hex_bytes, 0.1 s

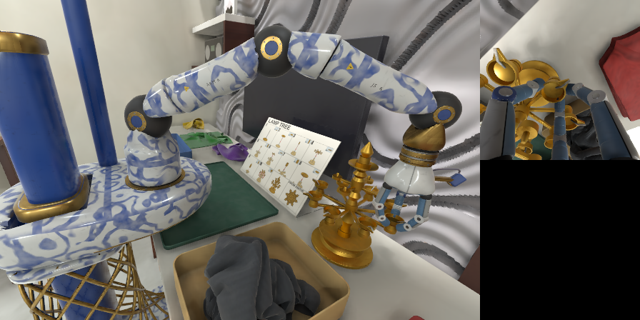R 371 310 407, 1 100 -1, -60 0 -80, 29, tips 0 -36 147, 13 8 148, -14 8 147. Base. Camera 1255, 1 39 92, 100 -4 0

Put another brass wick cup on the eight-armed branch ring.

800800800800800800F1D80074681388F85D83676485E83D800800800
